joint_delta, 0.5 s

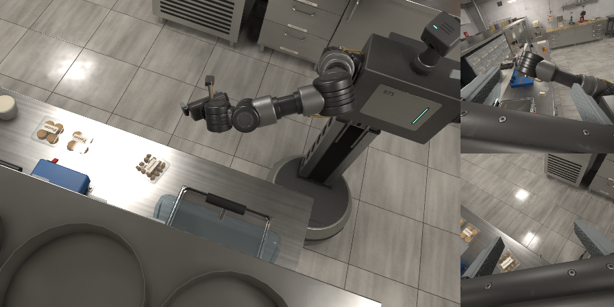R joints 126 -1 122 90 -10 63 79, 375 -639 437, -62 -44 -66, -66 74 13, 110. L joints 113 23 -26 117 -66 11 -70, 312 -2 776, 10 -99 -12, -90 -4 -44, 110. Torso joints 859. Camera 1080 -443 1453, -48 -4 -88, -31 94 13

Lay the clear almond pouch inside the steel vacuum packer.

R405569565477543321550500 L500500500501500499500500
